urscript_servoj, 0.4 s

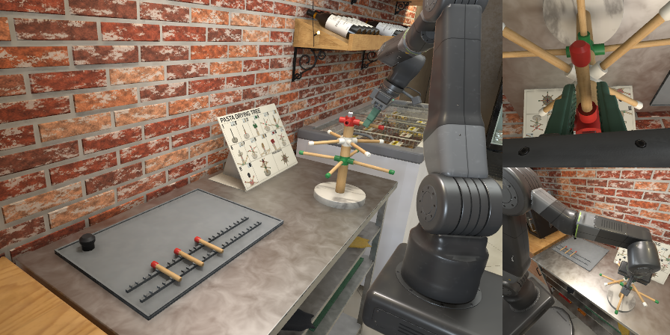R joints 56 34 69 24 66 111, 406 -466 302, 42 4 -91, -10 100 0, 21. Torso joints 539. Base. Camera 18 759 577, 54 -76 -35, -81 -59 5
servoj([0.9691, 0.5956, 1.2086, 0.4160, 1.1478, 1.9366])
rq_move(207)
set_torso([0.539])
set_base([0.000, 0.000, 0.0000])

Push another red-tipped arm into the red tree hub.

servoj([0.9771, 0.5860, 1.2005, 0.4151, 1.1673, 1.9362])
rq_move(196)
